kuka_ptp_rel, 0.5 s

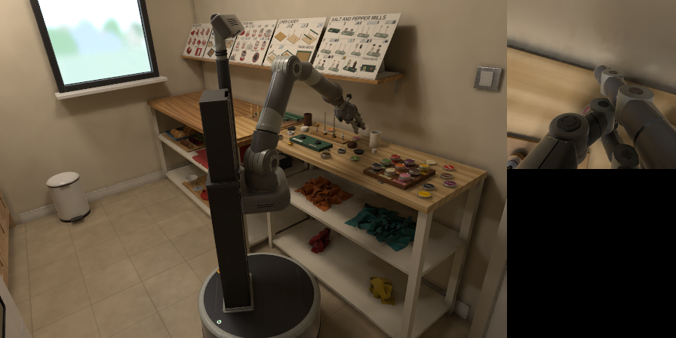R joints -50 27 -6 95 -29 24 104, 610 493 75, 56 32 -76, 65 -75 16, 0, tips 0 29 167, 30 11 189, 0 42 190, -30 11 189. Torso joints 566. Base. Camera 2 -1243 675, 2 91 -42, 100 -5 -8

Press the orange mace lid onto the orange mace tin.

PTP_REL {A1 0.65, A2 0.59, A3 0.44, A4 -0.10, A5 0.44, A6 -0.16, A7 -0.84}
SET_thumb({thumb_x 0.0, thumb_y 1.6, thumb_z -1.7})
SET_middle({middle_x 0.0, middle_y 1.1, middle_z 0.1})
